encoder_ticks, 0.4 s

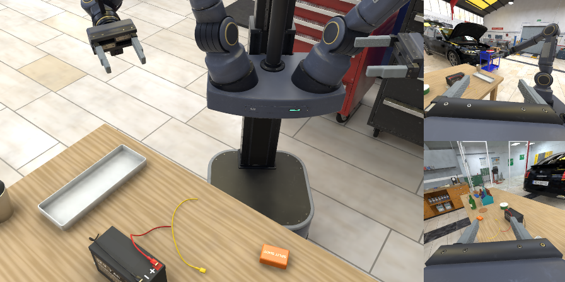R joints 31 -3 -23 109 72 71 63, 416 -408 306, 87 44 -22, 45 -89 -4, 71. L joints 18 20 10 90 60 91 68, 452 122 353, -4 -100 -7, -100 4 0, 110. Torso joints 486. Camera 1191 -189 779, -74 -2 -68, -3 100 0
2402,2011,1786,3286,2865,2856,2764,71,2252,2276,2157,3075,2736,3083,2824,110,486

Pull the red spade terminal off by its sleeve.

2325,2175,1854,3147,2833,2734,2735,52,2252,2276,2157,3075,2736,3083,2824,110,486
